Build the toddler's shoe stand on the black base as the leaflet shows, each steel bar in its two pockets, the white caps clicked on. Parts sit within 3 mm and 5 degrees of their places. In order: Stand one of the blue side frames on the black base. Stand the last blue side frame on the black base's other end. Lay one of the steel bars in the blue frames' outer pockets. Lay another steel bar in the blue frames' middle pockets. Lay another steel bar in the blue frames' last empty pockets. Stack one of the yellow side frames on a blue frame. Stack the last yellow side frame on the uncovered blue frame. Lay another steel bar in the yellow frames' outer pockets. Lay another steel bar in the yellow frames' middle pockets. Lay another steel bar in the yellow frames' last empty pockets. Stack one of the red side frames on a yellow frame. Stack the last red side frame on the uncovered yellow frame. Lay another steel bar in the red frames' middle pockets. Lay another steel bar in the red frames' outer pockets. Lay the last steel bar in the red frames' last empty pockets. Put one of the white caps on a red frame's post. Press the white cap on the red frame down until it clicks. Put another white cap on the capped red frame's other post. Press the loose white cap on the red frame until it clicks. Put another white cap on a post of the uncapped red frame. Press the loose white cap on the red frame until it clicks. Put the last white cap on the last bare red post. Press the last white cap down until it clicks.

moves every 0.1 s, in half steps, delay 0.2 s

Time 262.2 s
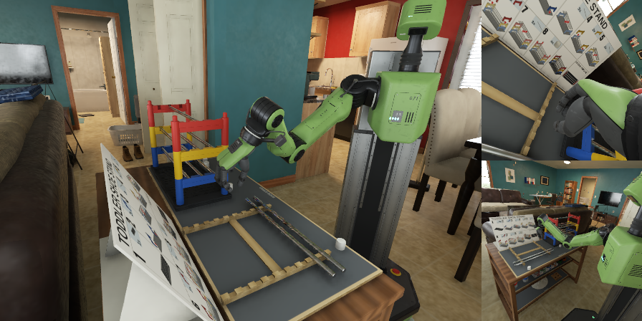C520 R497581413507596528407517466017t515531624i524563625m506563625r490540566e544566466

R594540461485492493500
R600516452479488495500
R596500447473486497500
R577502454476488498500
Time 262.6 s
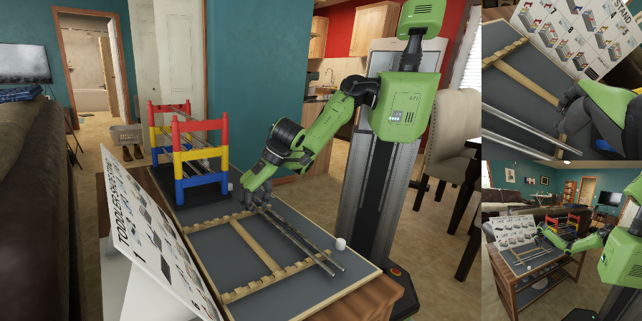C520 R513590407510597521409517461017t515531624i524563625m506563625r490540566e551574466

R551514466482490498500
R525522480491494499500
R510524492
hold
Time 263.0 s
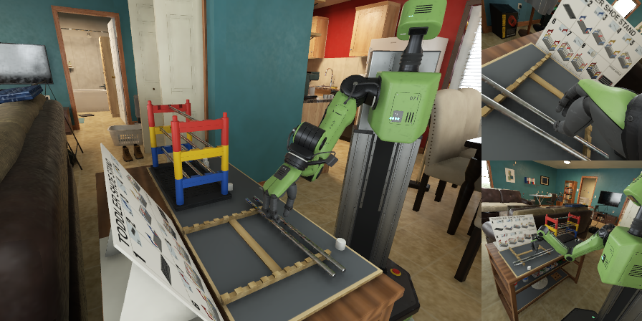C520 R526592398509599507413511452017t515531624i524563625m506563625r490540566e561582466

hold
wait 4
R499500498
hold
hold
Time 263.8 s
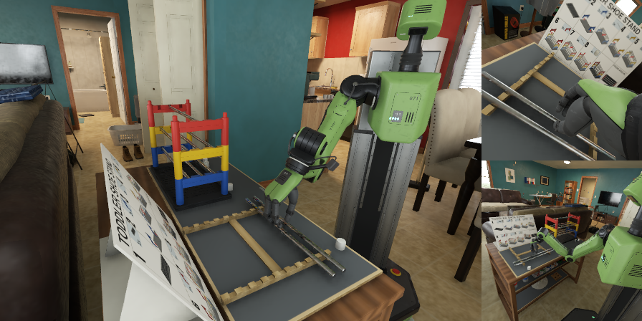C520 R527594398510599506413512451017t515531624i524563625m506563625r490540566e562583466

hold
R499504503498502501500
R497508503496502501500
R497516503
R498522501
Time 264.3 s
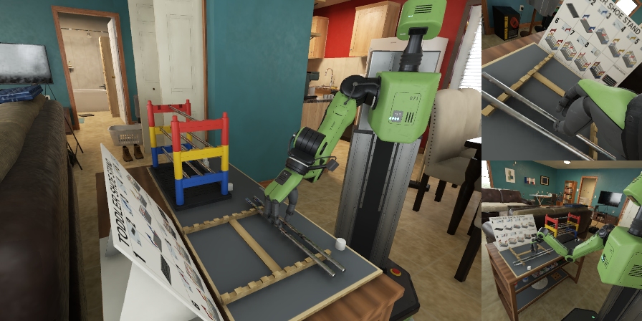C520 R527595398509599506413511452017t515531624i524563625m506563625r490540566e562583467

R497526499
R500522500
R500516500
R500510500502500499500
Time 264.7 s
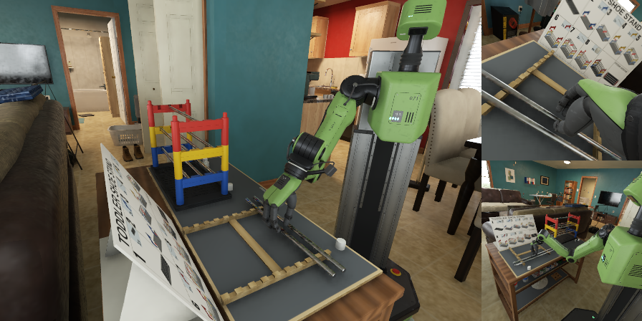C520 R526598398509599505413510452017t515531624i524563625m506563625r490540566e562584469

R500506500
hold
hold
hold
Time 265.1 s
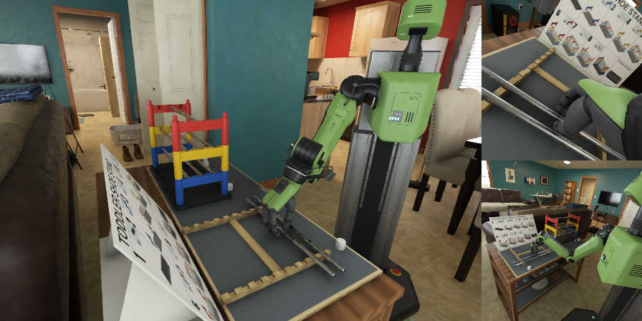C520 R526601398510599506413511452017t515531624i524563625m506563625r490540566e563585469

Rt500509500i498494500m498494500
hold
Ri498494500
Rt501509499i499494499m499497499
Rt501512498m500495499
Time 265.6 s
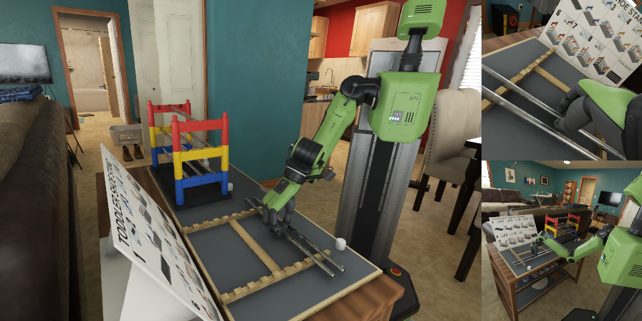C520 R526601398510599506413511452008t515535625i522559626m504559626r490540566e563585470

Rt501516496i499494499m500493498
Rt501518494i498494499m501492497
Rt500515495m501490496
Rt500513496m501489495
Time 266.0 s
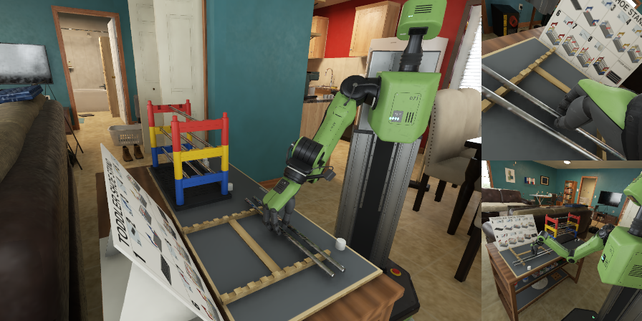C520 R526601398509599506413511452007t515537626i521559627m504559626r490540566e563585470

hold
hold
R500480500
R499460498497500503500
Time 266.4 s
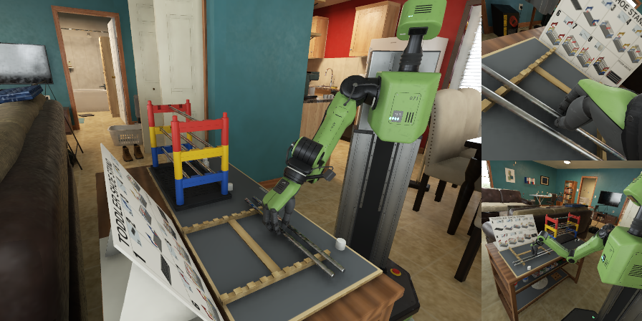C520 R526601398509599506413511452006t514536626i520558627m504558626r490540566e563585470

R495448493488500509500
R490454489481498513500
R485466482475496518500
R483478478469494520500
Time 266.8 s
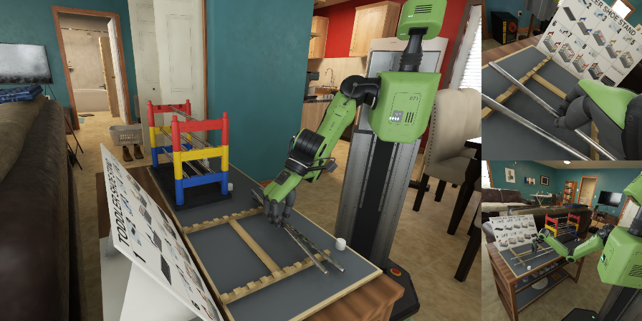C520 R525592396504600499413503451006t515536626i520559627m504557626r490540566e561583469

R488482479467492521500
R491478482465490521500
R494470483467488521500
R494464485468486523500
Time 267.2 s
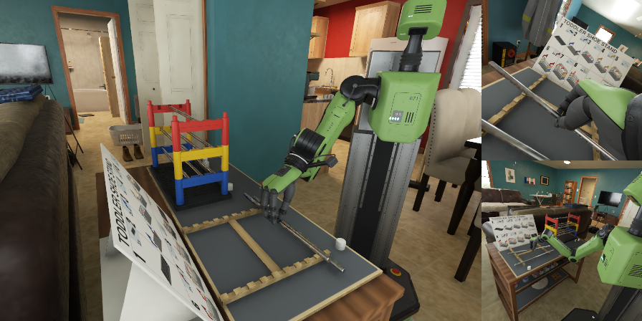C520 R521588391491597477417479448006t515536626i520559627m504557626r490540566e561586477

R494454489470486524500
R494446496473486525500
R489434500474486527500
R483426506477486530500
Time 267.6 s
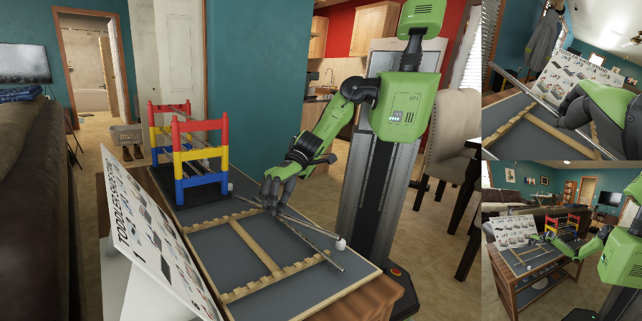C520 R520578388479587456428455447006t515536626i520559627m504557626r490540566e558587485

R474414516478488532500
R470402522480490533500
R467398527484492532500
R466396530488494530500
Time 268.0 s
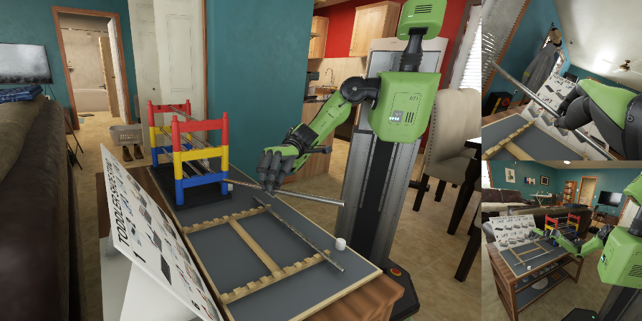C520 R514561390465573441445433450006t515536626i520559627m504557626r490540566e548580495

R468396533490494529500
R468396535491494529500
R469398537495492527500
R470404535499490526500
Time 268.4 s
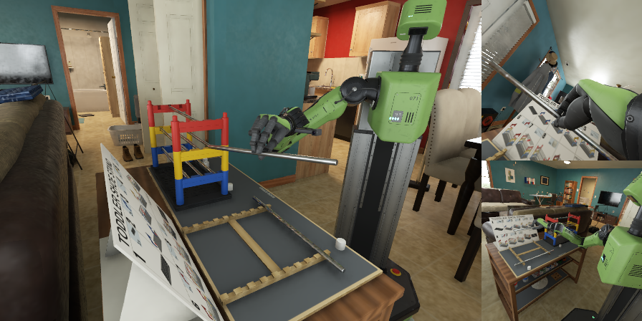C520 R508539397454559434463420454006t515536626i520559627m504557626r490540566e533563507

R469426526506488517500
R467452514511486507500
R468480501518486496500
R471496490521486488500
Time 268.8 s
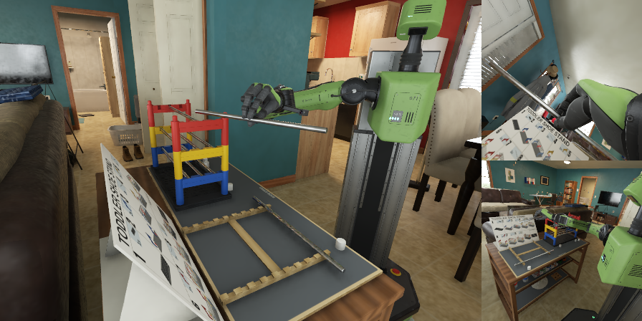C520 R501524402453556432477417449006t516536626i520559627m504557626r490540566e523527521

R477504479523484483500
R483504472525484480500
R492502479516490486500
R497498491
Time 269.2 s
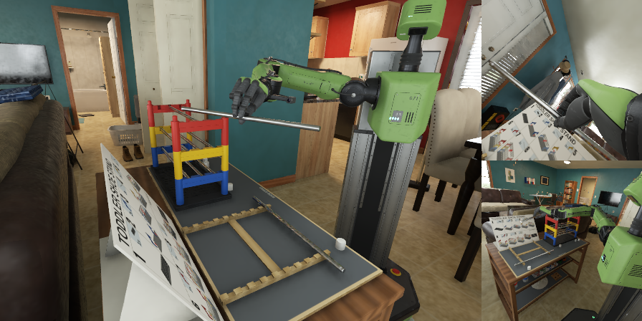C520 R497525399467570437475429434006t516536626i520559627m504557626r490540566e524493517

hold
hold
R500500500
hold
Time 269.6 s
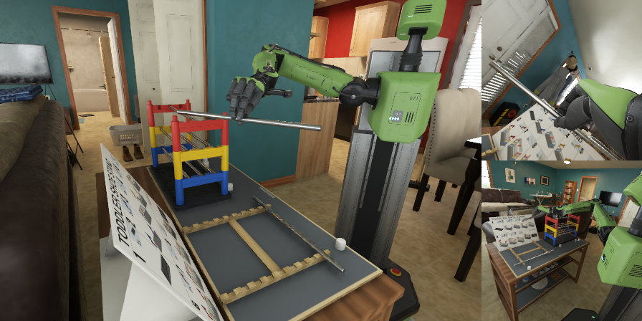C520 R496525398470573439474432432006t516536626i520559627m504556626r490540566e525489515

hold
hold
R517494494502496499500
R534490487506492498500
R554484480508486497500
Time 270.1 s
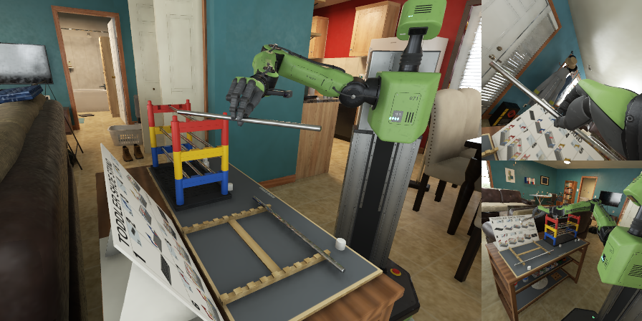C520 R496525398470573439474432432006t516536626i520559627m504557626r490540566e526488515

R569480479511482494500
R575476479511480494500
R572478482511482494500
R560482489509486495500
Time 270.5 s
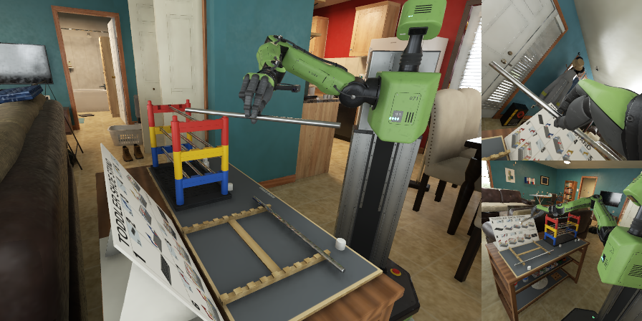C520 R508522394478577440480437425006t516536626i520559627m504556626r490540566e530476510

R542486493507490495500
R522492496
R508496499502496499500
R500498500500498500500
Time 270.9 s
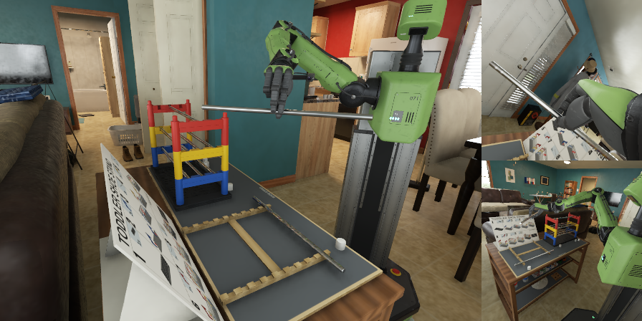C520 R519519392486581443484442420006t516536626i520559627m504556626r490540566e534469507

R498498501
B500500499
B500500492
B500500480
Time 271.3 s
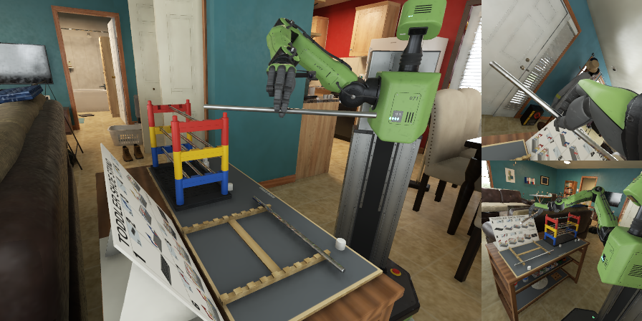C520 R519519392487582444485442420006t516536626i520559627m504556626r490540566e534468507

B500500464
R499500503 B500500450
B500500439
R498500501 B500500430
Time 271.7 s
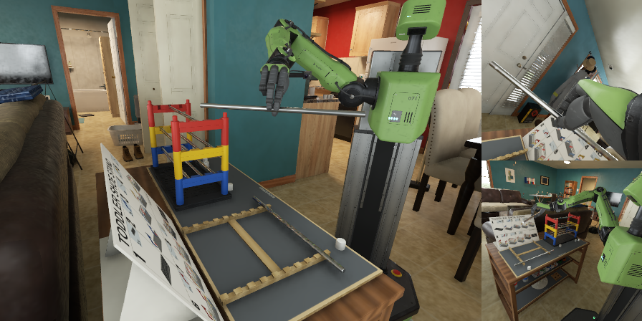C520 R512519401483582445480442421006t516536626i520559627m504556626r490540566e535469517

B500500425
B499500422
B499500422
B499500424
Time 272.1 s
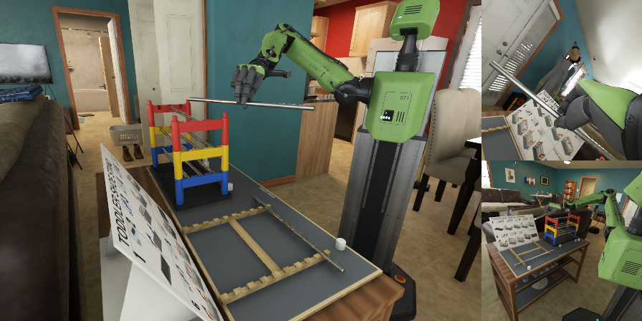C520 R495519430472582449464442427006t516536626i520559627m504556626r490540566e541469540

B499500430
B499500440
B499500452
B499500465
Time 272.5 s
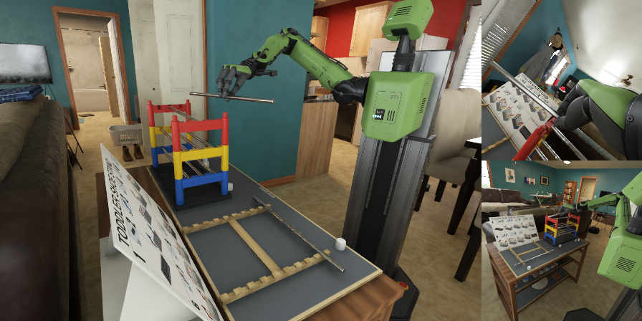C520 R483519464462582456450442436006t516536626i520559627m504556626r490540566e551469561

R501500497 B499500480
B502499491
R503500497 B514499491
R500500496 B530499482
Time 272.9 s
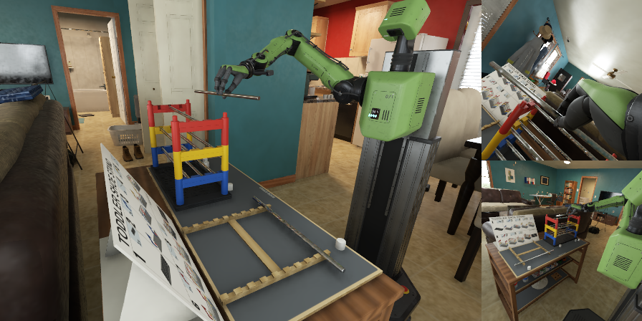C520 R481519479459582459444442440006t516536626i520559627m504556626r490540566e555469568

B545499477
R490506495 B553499476
B553499474
B545500478
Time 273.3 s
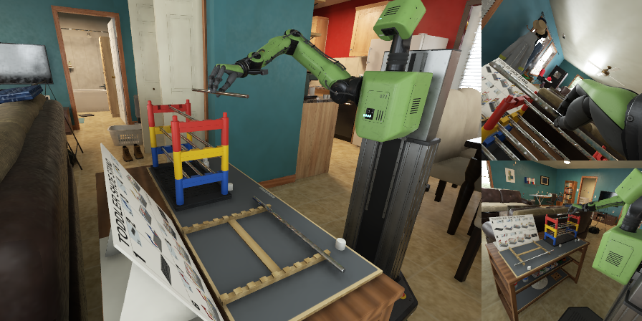C520 R470518484456582463440442445006t516536626i520559627m504556626r490540566e548469567

B530500486
hold
hold
hold
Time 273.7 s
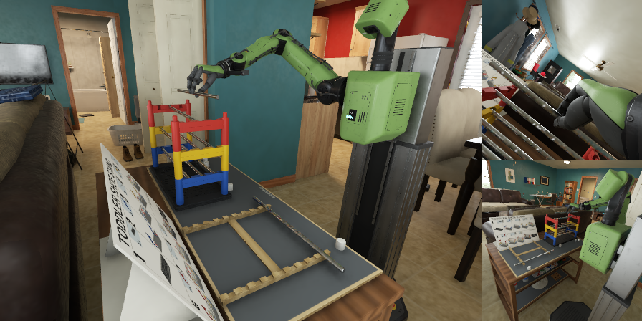C520 R454519486454582466436443448006t516536626i520559627m504556626r490540566e540469564

hold
hold
hold
hold
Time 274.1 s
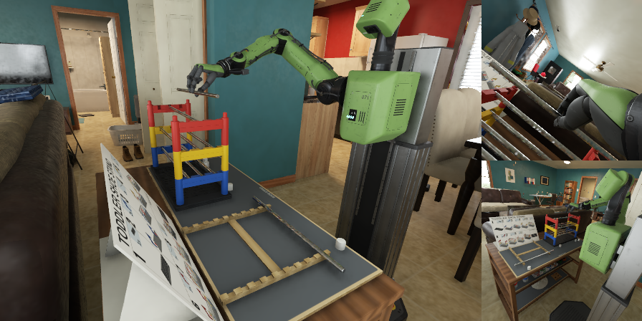C520 R456518485454582465437442448006t516536626i520559627m504556626r490540566e541469564

hold
hold
hold
R496514508501502502500
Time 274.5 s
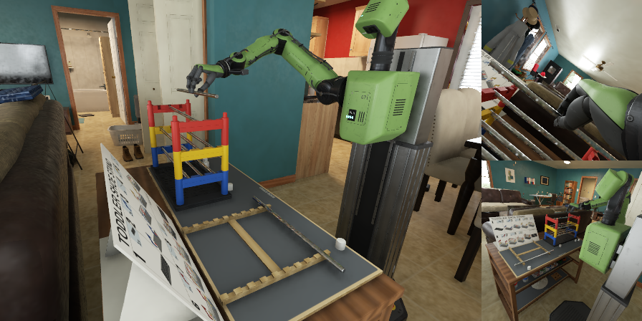C520 R455519486454582466437442448006t516536626i520559627m504556626r490540566e541469564

R497528514
R496538512502502499500
R498540505504502494500
R499542498511502494500
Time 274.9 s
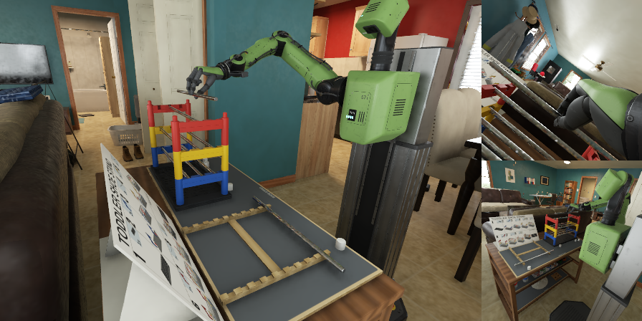C520 R455522488453581466437442449006t516536626i520559627m504556626r490540566e540473567

R500540496513502495500
R499532496511500496500
R499524498507500495500
R500516500505500496500
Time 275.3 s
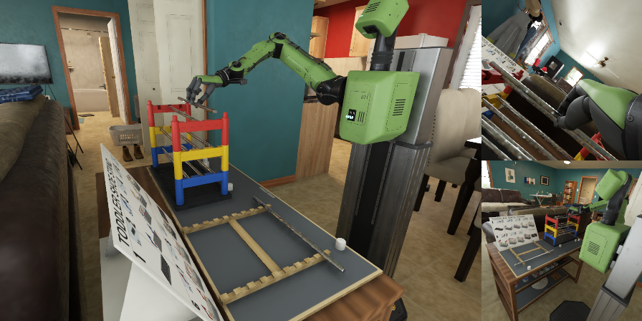C520 R454530488455584471435447446006t516536626i520559627m504556626r490540566e537472564

R502514499503500497500
R502508495503500497500
R504506492
R502506493500502496500
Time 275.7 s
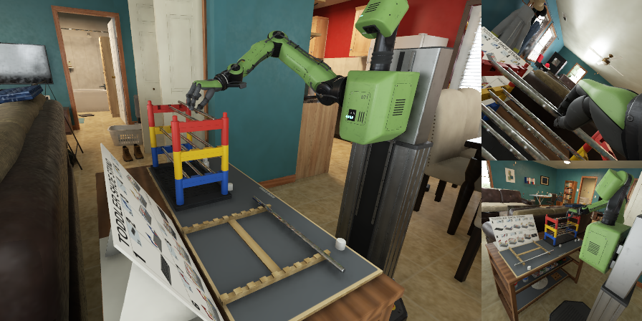C520 R454534488457587474433451444006t516536626i520559627m504556626r490540566e536471562

R501510497500500494500
R498512501499500492500
R499512503499500492500
hold
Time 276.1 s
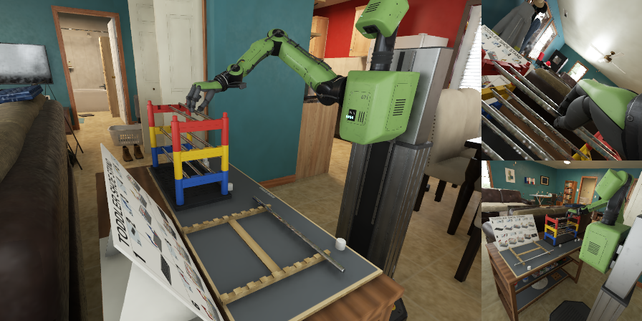C520 R455536487461589475431454444006t516536626i520559627m504556626r490540566e535470559

R500502500
hold
hold
Rt499502499i500497499m500501500
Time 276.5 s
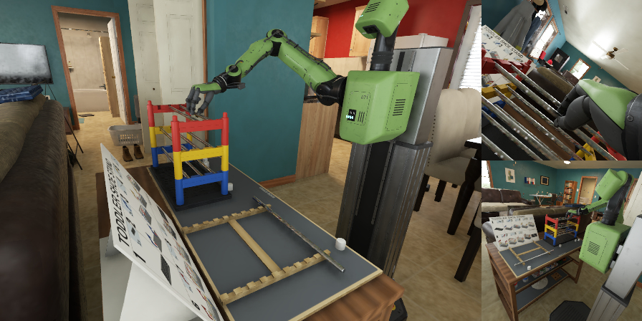C520 R455538487463589475430455444007t516536626i520559627m504557626r490540566e534470559

Rt499500500i500499500m500499500
R500500500t500499500i500502500m500501500
Rt500498500i499503500m500502500
Rt500497500i499504500m500504500
Rt500493499i500506499m500508499
Rt500491499i502508499m501510500
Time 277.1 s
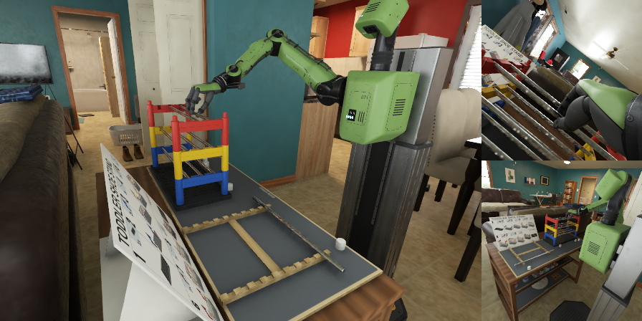C520 R455538487463589475430455444012t516533626i519562627m504559626r490540566e534470559

Rt500494499i503505499m501506500
Ri503502499m502502500
Rt500500499i503499499
hold
